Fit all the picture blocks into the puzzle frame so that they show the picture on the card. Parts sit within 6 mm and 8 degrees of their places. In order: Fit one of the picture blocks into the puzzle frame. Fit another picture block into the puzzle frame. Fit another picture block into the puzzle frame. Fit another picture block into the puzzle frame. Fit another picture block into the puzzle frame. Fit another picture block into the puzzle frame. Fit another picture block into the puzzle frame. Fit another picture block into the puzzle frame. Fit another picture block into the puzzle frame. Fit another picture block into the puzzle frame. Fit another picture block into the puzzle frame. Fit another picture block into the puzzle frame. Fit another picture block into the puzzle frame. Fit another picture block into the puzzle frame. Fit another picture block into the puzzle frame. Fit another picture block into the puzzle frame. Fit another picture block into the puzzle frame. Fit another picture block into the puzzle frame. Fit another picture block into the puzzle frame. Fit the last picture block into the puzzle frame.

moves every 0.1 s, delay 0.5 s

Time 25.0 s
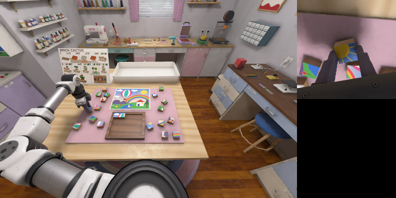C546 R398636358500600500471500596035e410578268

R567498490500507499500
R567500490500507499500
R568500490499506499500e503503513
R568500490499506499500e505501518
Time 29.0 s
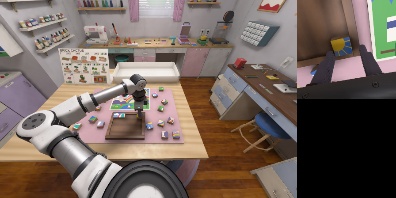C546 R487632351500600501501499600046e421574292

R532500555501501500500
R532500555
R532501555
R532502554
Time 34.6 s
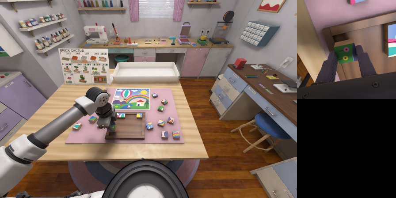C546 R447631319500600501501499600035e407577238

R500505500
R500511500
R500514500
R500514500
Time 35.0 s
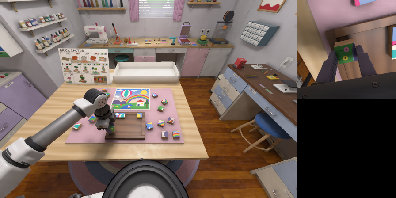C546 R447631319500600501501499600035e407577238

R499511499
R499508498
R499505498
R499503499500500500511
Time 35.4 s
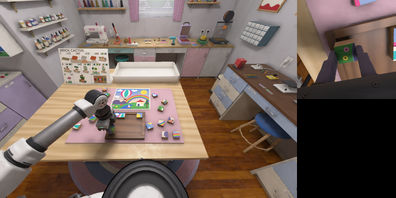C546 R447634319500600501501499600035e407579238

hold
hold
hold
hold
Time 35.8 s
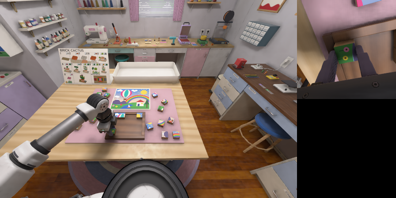C546 R447638319500600501501499600035e407581237

hold
R499493501
R498486502
R494483504
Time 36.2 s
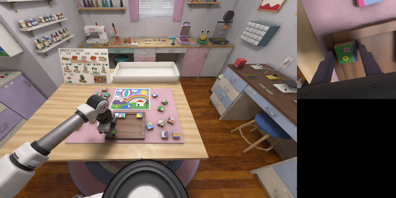C546 R446639318500600501500499600046e407581237

R488486507
R477490514500499500500
R467495520
R462501524
R462505523500499500500
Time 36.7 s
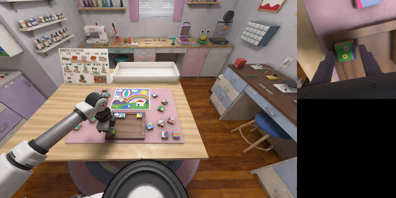C546 R445634319500600501501499600046e407578237

R471506517
R482505511
R492503505
R497501502
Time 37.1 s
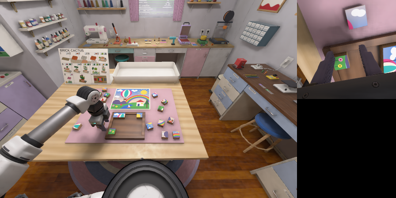C546 R432632327500600501500499600046e407577240

hold
R500500500
hold
R500503500
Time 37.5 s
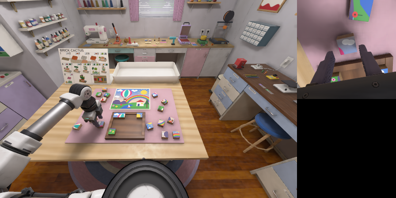C546 R425634331500600500499500600046e407578243

R500508500e499509500
R500513500e499510499
R501515500
R500513500
R500508500
R500504500500500500484
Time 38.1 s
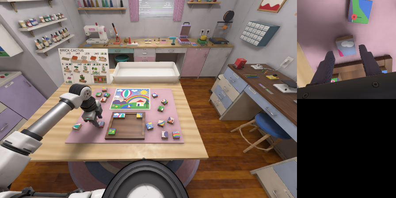C546 R425635331500600501499499600046e407579243

R500503500
hold
hold
hold
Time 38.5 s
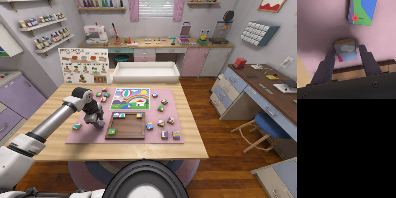C546 R425640332500600501499499600046e407582243

hold
R500500500500500500495
hold
hold
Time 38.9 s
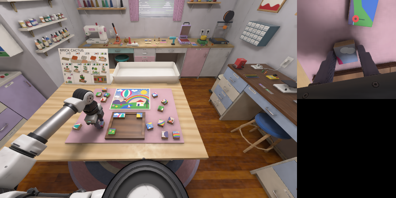C546 R425641332500600501499499600035e407582243

R501492500500497500500
R503483500500494500500
R505476501500490500500
R507476502500485500500
R513480504500474500500
R518486505500464500500
R522492505500456500500
R523496506500452500500
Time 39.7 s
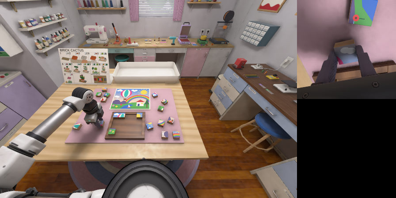C546 R426637331500600501493499600035e407579243

R524499506501450500500e501496513
R524501506500451500500e500499512
R523503505500453499500
R521505505500456499500
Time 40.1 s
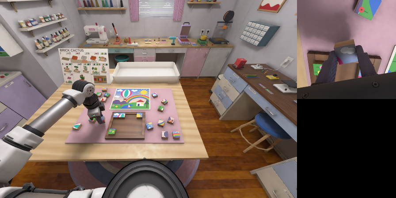C546 R431629333500600500456500590035e407575247

R516507504500467500500
R510506503500479500500
R505504501500490500500
R501501500500496500500
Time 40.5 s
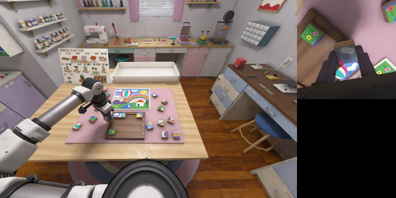C546 R441629335500600500409500542035e407574252

R500500500
hold
hold
R500505500
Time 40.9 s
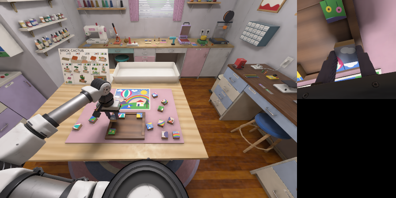C546 R447632337501600500400501502035e408574255

R500510500
R500514500
R500514500
R499512501
R499509502
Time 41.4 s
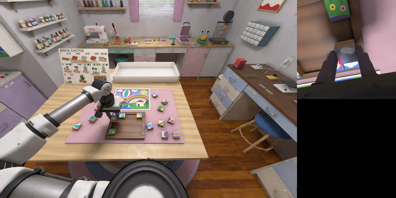C546 R447632337500600500400500501035e408574256

R498505502
R499502501500500500511
hold
hold
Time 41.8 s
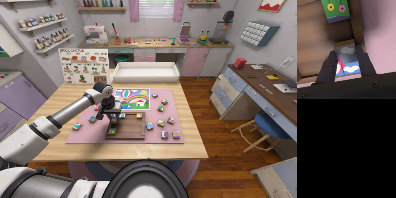C546 R447637337500600500400500501035e408576256

hold
hold
hold
R499492500500499500500
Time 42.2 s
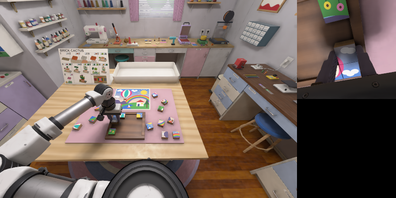C546 R447639338501600500400501501037e408577256

R497485500500497500500
R492481501500492500500
R486484501500486500500
R473489503500474500500
R460494503500462500500
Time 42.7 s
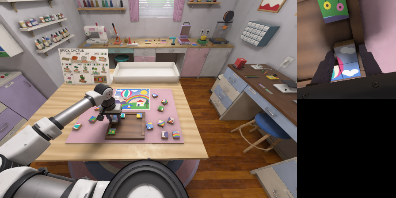C546 R446637338501600500400501500046e408577256

R451498504500453500500
R448500504500449501500e499501489
R449503504500450501500e499504493
R453506504500455500500e500502497
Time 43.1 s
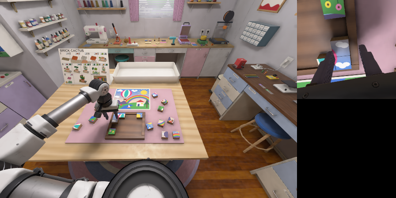C546 R438632338501600500404501473046e408573254

R465507503500466500500e500501499
R478506502500478501500
R490503501500490501500
hold
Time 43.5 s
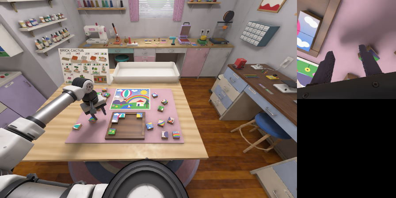C546 R418632340501600500442501418046e407573250

hold
R501500500500500500500
hold
R500500500
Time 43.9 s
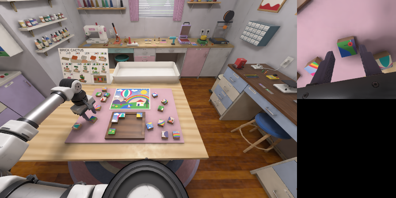C546 R410633340501600500467501406046e407573250

R500503500
R500509500
R500513500
R500515500
R500512500
R500509500
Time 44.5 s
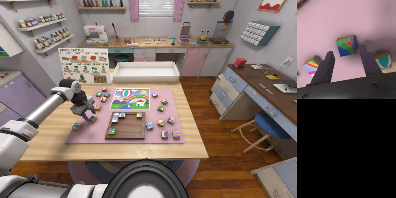C546 R410634340501600500467501406046e407573250

R500504500500500500484
R500503500
hold
hold
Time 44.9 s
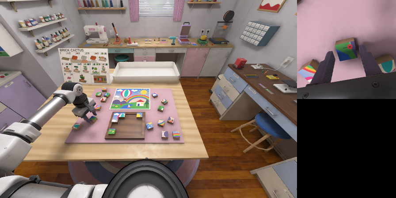C546 R410639340501600500467500406046e407576250

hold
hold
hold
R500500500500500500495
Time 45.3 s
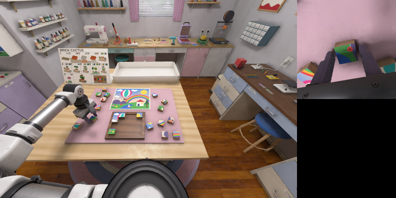C546 R410641341501600500467500406046e407576250

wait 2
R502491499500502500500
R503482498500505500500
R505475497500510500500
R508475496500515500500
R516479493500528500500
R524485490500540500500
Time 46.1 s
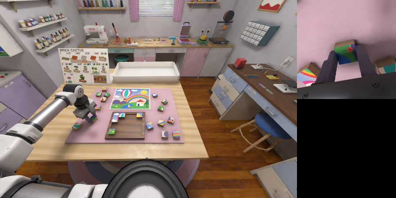C546 R410640340501600500466500406035e407576250

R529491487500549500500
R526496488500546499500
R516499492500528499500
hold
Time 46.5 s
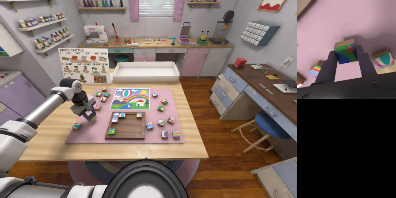C546 R414630339500600500446501416032e407571248

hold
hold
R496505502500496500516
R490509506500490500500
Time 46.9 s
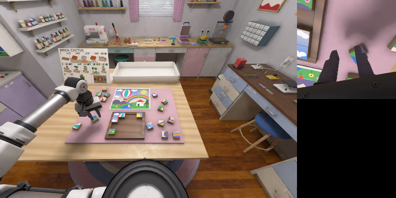C546 R423628334501600501409501459030e407571245

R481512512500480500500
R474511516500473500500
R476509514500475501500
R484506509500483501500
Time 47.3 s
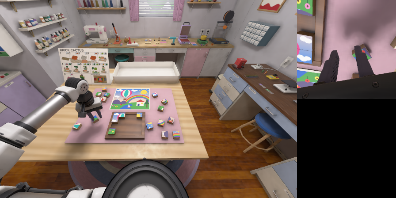C546 R423628334501600501409501458030e407571245

R493504504
R497502502500497500500
hold
hold
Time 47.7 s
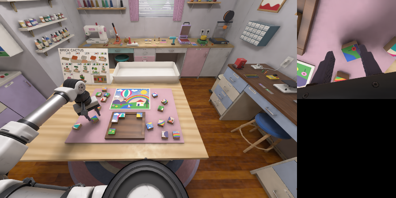C546 R414633340500600501428501430046e407572249

hold
R501505500
R501511500
R501515500
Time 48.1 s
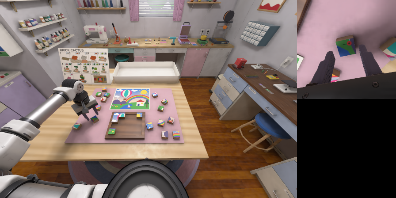C546 R412634341500600500432501427046e407573251

R500514500
R500510500
R500506500500501500484
R500503500
hold
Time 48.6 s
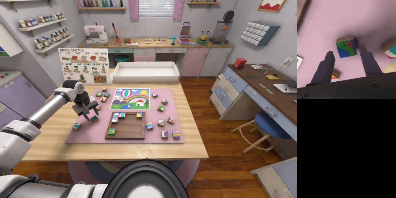C546 R413636341500600500432501427046e407574251

R500501500
hold
hold
R500501499500500500495
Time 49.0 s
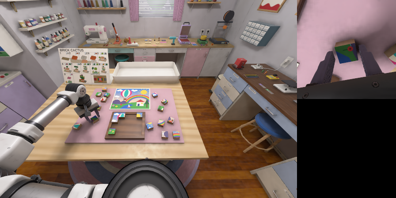C546 R413640341500600500431500428046e407576251

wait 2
R501492499500502500500
R503483498500504500500
R506474497500509500500
R509474495500515500500
R517478492500527500500
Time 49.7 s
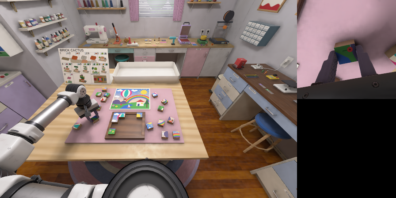C546 R413640341500600501431501428035e407576251

R525485488500539500500
R531491485500548499500e499503488
R533496483500551499500
R533499483500553499500
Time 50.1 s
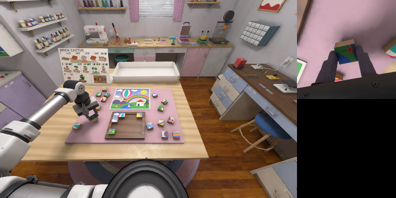C546 R415632339500600501423501436035e407572249

R534500484500553500500
R534500484500553500500
R534500483500553500500
R533500483500553500500
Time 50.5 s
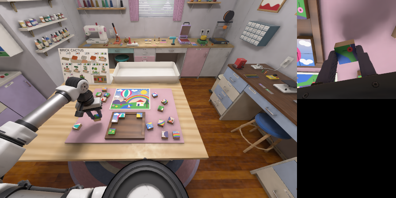C546 R426628334500600501400501492035e407572245

R533501483500553500500e500509500
R531504484499551500500
R529507485499546500500
R522508489500535500500
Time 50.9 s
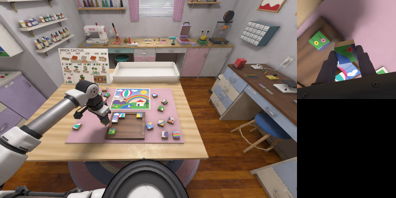C546 R440628327500600501421499562035e407573242

R514507493500522500500
R506504497500511500500
hold
hold
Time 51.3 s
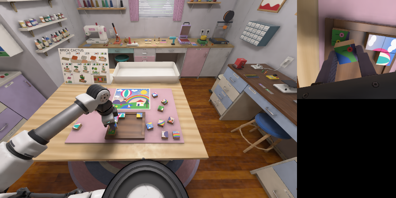C546 R452629321500600501480499598035e407576242

hold
R500506500
R500511500
R500514500
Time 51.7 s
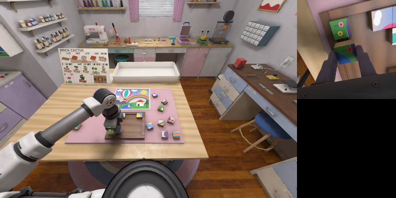C546 R456631319500600501501499600035e407577243

R500514500
R499512499
R498508499
R499505499
R499503499500500500511
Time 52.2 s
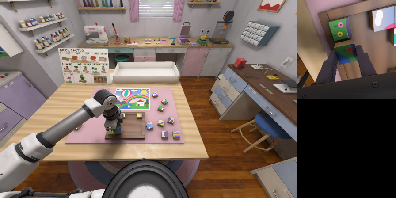C546 R456634319500600501501499600035e407579243

hold
hold
hold
hold
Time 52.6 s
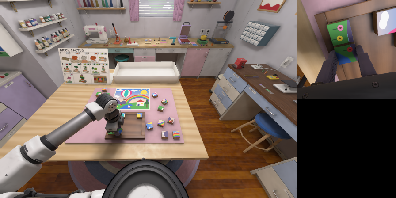C546 R456638319500600501501499600035e407581242

hold
hold
hold
R501492500
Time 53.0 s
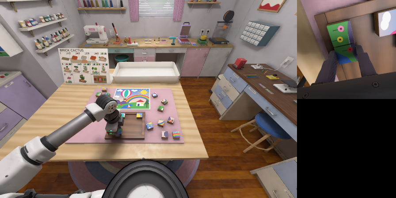C546 R456639318500600501501499600043e407581242

R503485501
R508482501
R515485502
R529490503500501500500
R543494505500502500500
R554497505
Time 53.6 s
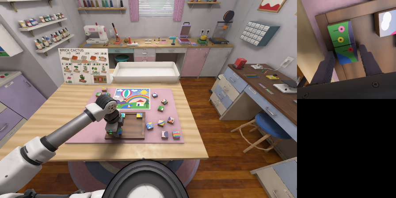C546 R456637318500600501501499600046e407579242

R559499504500502500500e509498557
R562500501500503499500
R563500498
R563500494500502500500
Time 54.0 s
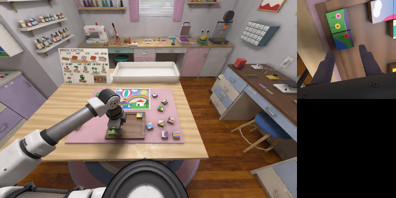C546 R464631319500600501502499600046e407576252

R563502491500502500500
R559504489500502499500
R552506489500502499500
R539506491
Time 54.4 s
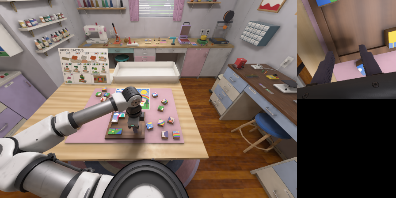C546 R491630320500600501505499600046e413574275

R525506494
R511504497
hold
hold
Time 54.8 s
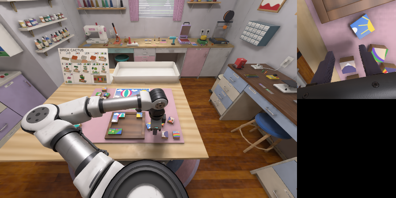C546 R513631317500600501507499600046e426572299

R500500500500501500500
hold
hold
R500505501
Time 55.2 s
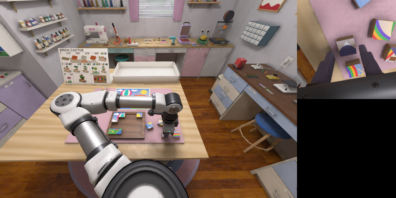C546 R522634315501600501508499600046e432572306

R500511501
R500515500
R500514500
R500510500
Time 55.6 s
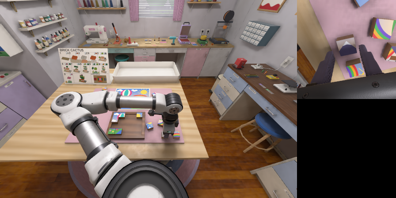C546 R522634315500600501509499600046e432572306

R500506500500500500484
R500503500
R500502500
hold
